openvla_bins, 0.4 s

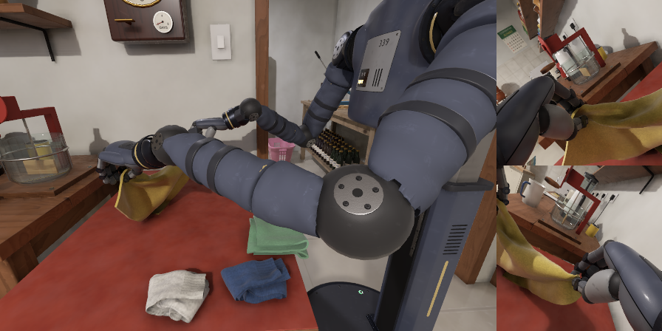R -175 -50 734, -45 87 21, -89 -45 -9, 0, tips 15 48 122, 22 60 126, 4 50 123, -12 50 122, -28 52 110. L -296 27 542, -45 68 58, 78 61 -11, 0, tips 16 -42 123, 21 -56 126, 4 -55 124, -13 -50 122, -28 -52 110. Base. Camera 1161, -3 -94 -35

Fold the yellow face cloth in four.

153 155 139 129 126 133 0 128 128 128 128 128 128 128 128 128 128 128 128 128 128 128 153 155 138 130 126 133 0 128 128 128 128 128 128 128 128 128 128 128 128 128 128 128 128 128 128
